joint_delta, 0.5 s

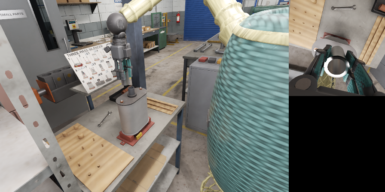R joints 151 41 33 123 -56 -63 67, 593 -223 350, 0 1 -100, -27 -96 -1, 38. Torso joints 750. Base. Camera 240 414 627, 33 -81 -49, -94 -33 -7

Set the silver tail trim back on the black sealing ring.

R504500499508500503505492 B500500500
